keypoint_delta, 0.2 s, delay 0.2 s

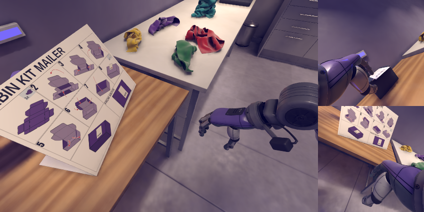R 174 393 203, -1 99 -11, -76 6 65, 63, tips 15 8 124, 21 86 125, 4 86 126, -12 86 122. L -470 357 426, -31 72 62, 32 69 -65, 31, tips 15 -23 124, 21 -70 125, 4 -70 125, -13 -70 121. Base. Head 0 49. Camera 447, 0 76 65, 100 0 0

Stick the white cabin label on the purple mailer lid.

R500500500t500500500i500500500r500500500 L517509552489495500490507487t500496500i500504500m500505500r500504500 B500500500 E500500
